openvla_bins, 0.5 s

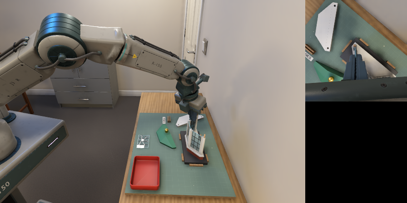R 163 63 728, 26 69 67, 67 37 -64, 1. Camera 554, -1 -86 -51

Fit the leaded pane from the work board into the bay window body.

128 132 130 128 128 128 34
